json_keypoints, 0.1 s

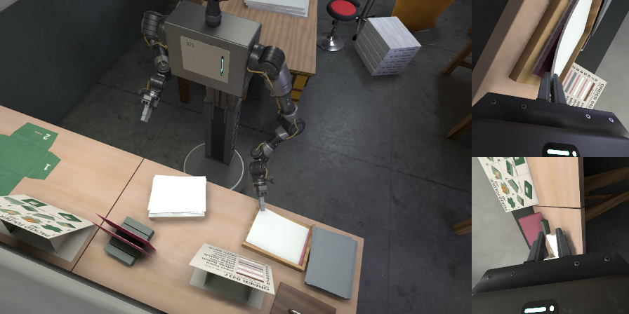R 259 -299 207, 87 0 -50, -50 0 -87, 22. L 432 442 58, 77 44 -46, 36 28 89, 4. Base. Camera 990 392 1386, -51 -12 -85, -35 93 8
{"right": {"points": [155.1, -299.6, 267.4, 269.4, -299.4, 225.4, 248.5, -299.3, 189.1]}, "left": {"points": [339.2, 389.4, 112.6, 436.3, 445.6, 68.3, 427.6, 438.8, 47.1]}, "base": [0.0, 0.0, 0.000]}

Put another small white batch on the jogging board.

{"right": {"points": [155.2, -299.2, 267.4, 269.6, -299.1, 225.4, 248.6, -298.9, 189.1]}, "left": {"points": [346.7, 394.0, 113.5, 442.2, 451.3, 67.6, 434.9, 445.4, 49.6]}, "base": [0.1, 0.0, 0.000]}
